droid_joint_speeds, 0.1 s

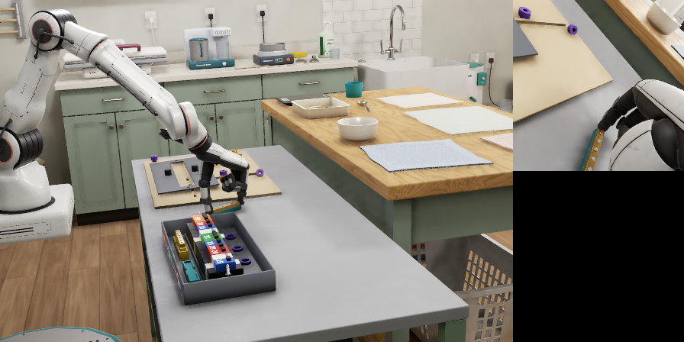R joints 31 23 107 39 47 -106, 612 -189 30, 0 0 -100, 90 43 0, 56, tips 21 14 177, 22 122 178, 9 62 99, -14 57 89, -30 56 80. Torso joints 405. Base. Camera 339 -1883 605, 20 94 -27, 97 -23 -5

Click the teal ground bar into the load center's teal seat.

[0.00, 0.00, 0.00, 0.00, 0.00, 0.00, 0.70, 0.000, 0.000, 0.000, 0.000, 0.000, 0.000, 0.000, 0.002, -0.011, 0.000, 0.005, -0.012, -0.002, 0.005, -0.015, 0.000, 0.000, 0.000, 0.00]
